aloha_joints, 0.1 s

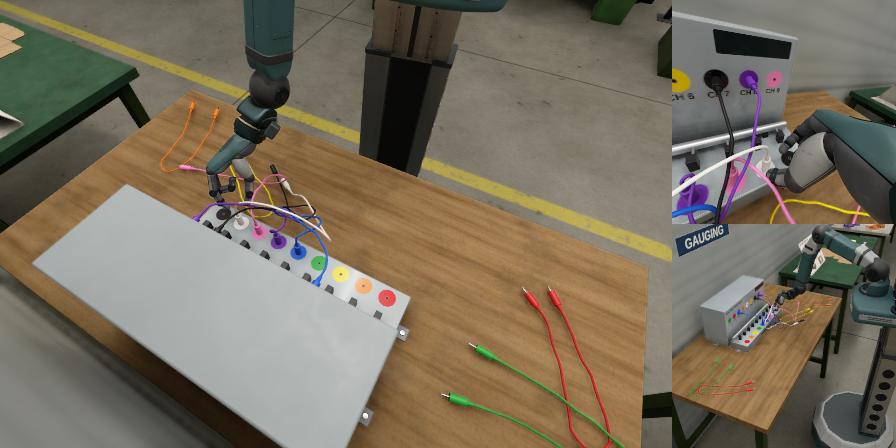R joints 24 65 102 -34 44, 620 -207 912, 42 27 -87, 54 -84 0, 16, tips 15 25 124, 15 68 125, 7 44 72. Torso joints 828. Camera 929 135 1447, -51 -20 -83, -35 94 -1
[0.411, 1.131, 1.789, -0.585, 0.765, 0.17, 0.015, 0.025, 0.124, 0.015, 0.068, 0.125, 0.007, 0.044, 0.072, 0.828]

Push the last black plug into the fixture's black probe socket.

[0.418, 1.037, 1.902, -0.604, 0.767, 0.18, 0.015, 0.024, 0.124, 0.015, 0.068, 0.125, 0.006, 0.044, 0.074, 0.829]
